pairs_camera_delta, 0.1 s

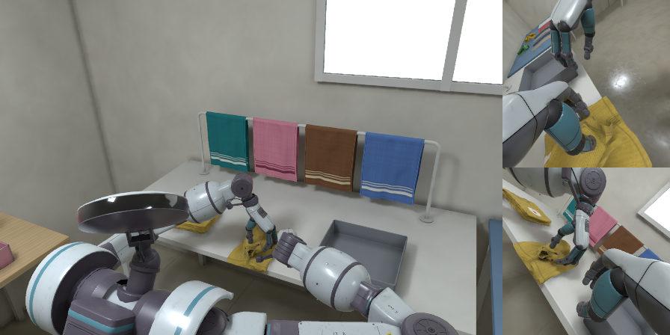R 139 320 1390, 21 69 69, 1 -71 71, 40, tips 22 28 153, 30 88 155, 6 88 154. L 28 303 1538, -14 84 52, -88 -35 32, 45, tips 21 -25 154, 30 -91 155, 6 -91 155. Base. Camera 1816, -4 -90 -44

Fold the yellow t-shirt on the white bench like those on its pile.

R: grip=-1 thumb thumb_x=+0 thumb_y=+0 thumb_z=+0 index index_x=+0 index_y=+0 index_z=+0 middle middle_x=+0 middle_y=+0 middle_z=+0 | L: position x=-2 y=+1 z=+1 rotation rx=-0.2 ry=+0.1 rz=-0.2 grip=-11 thumb thumb_x=+0 thumb_y=-6 thumb_z=+0 index index_x=+0 index_y=+6 index_z=+0 middle middle_x=+0 middle_y=+6 middle_z=+0 | base forward=+0 left=+0 turn_left=+0.0
